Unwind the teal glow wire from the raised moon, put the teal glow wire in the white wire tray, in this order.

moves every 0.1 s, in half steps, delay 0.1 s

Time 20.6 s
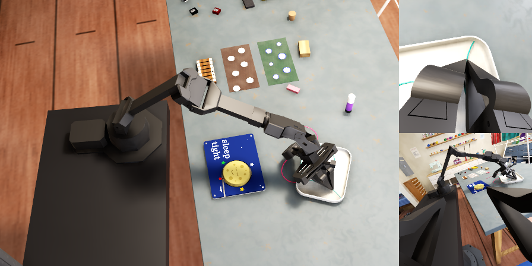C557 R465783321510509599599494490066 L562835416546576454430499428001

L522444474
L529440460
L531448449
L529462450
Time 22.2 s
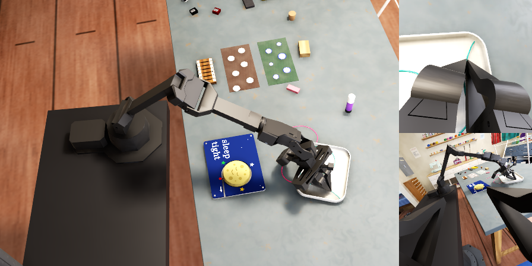C557 R465783321510509599599494490066 L560835415549579463441499419001

hold
L506450491497500492539
hold
hold
hold
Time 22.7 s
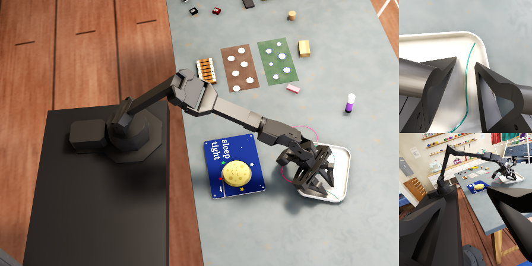C557 R465783321510509599599494490066 L560835415549579463441499419039

L510450490
L519456484499502492500
L530460476499504492500
L532466466499506494500
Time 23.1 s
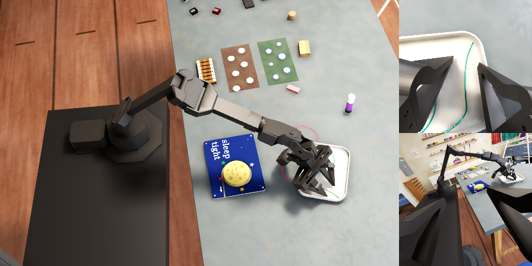C557 R465783321510509599599494490066 L561833414549579463440499420040

L526474454499508496500
L515474448500508498500
L506470442500510498500
L495470438500510498500
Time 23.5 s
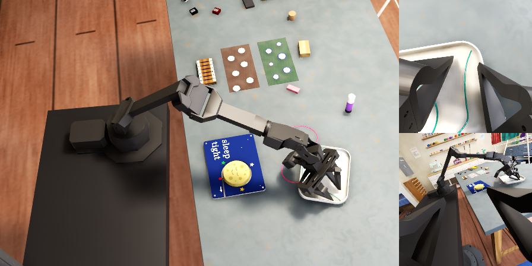C557 R465783321510509599599494490066 L563834410547580462438499422039

L486468433502512498500
L475460429501514496500
L466452425499514496500
L457446422499516496500
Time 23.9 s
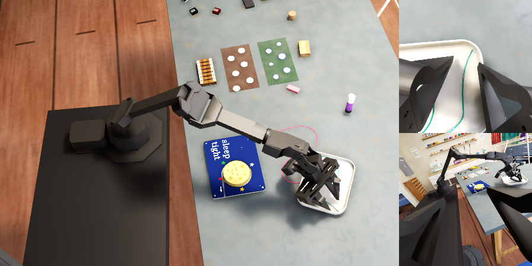C557 R465783321510509599599494490066 L559834401542582461433499426039

L452442426497516496500
L447440433497516494500
L446440439497516492500
L447442447496514491500
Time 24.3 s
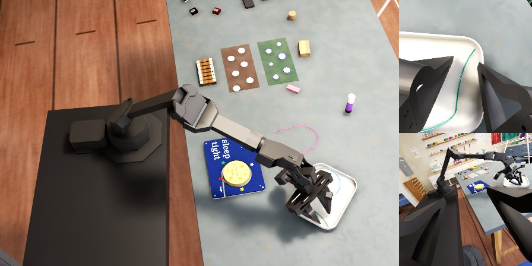C557 R465783321510509599599494490066 L552834392537583459428498431039

L450446452496514491500
L458448461
L470448469495508493500
L484448479495506493500
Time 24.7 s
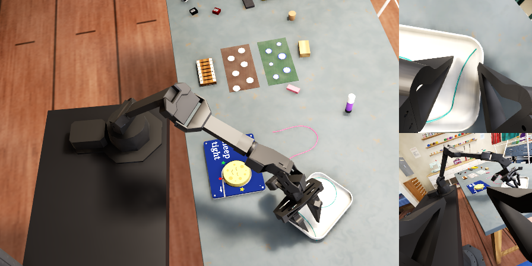C557 R465783321510509599599494490066 L543834386535583457423499436039

hold
hold
hold
L502434491494502489500
L501416494492502487503
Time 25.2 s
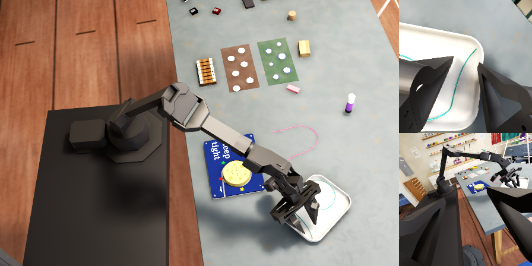C557 R465783321510509599599494490066 L542833386534583456423498437039

L498392498489502486500
L491374506487500484510
L479362516485500483500
L464358527485500483510
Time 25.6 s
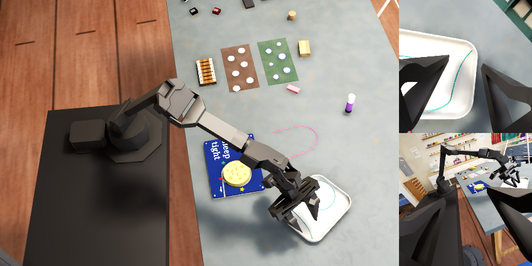C557 R465783321510509599599494490066 L540825386536581453422498438052

L452364535485498483500
L444374539485498483504
L449396534485498484500
L460416528
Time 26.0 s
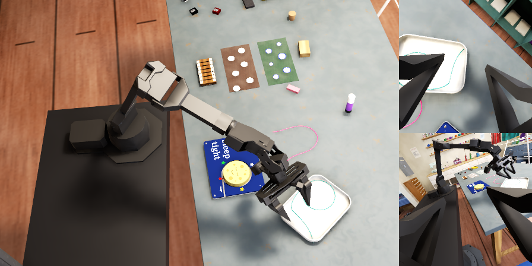C557 R465783321510509599599494490066 L532810390540575448422499438066

L477438520490498490500
hold
hold
hold
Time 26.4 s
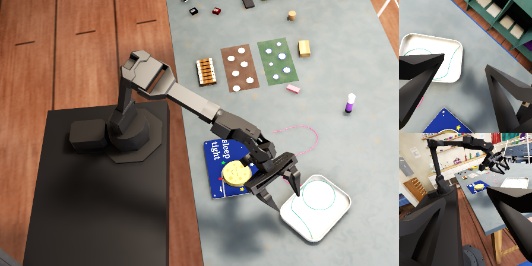C557 R465783321510509599599494490066 L527805393542573446422498438066

hold
hold
hold
hold
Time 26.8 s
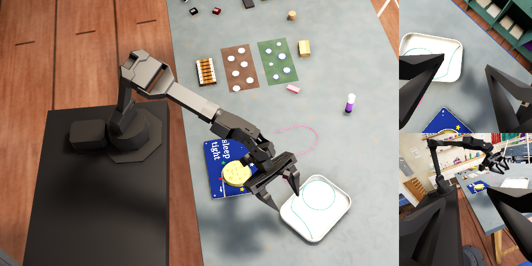C557 R465783321510509599599494490066 L527805393542573446422498438066

hold
hold
hold
hold
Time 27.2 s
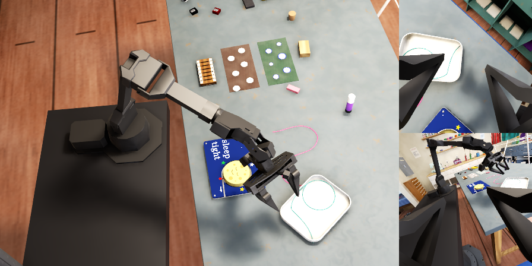C557 R465783321510509599599494490066 L527805393542573446422498438066

hold
hold
hold
hold
hold
hold
hold
L505460503
done
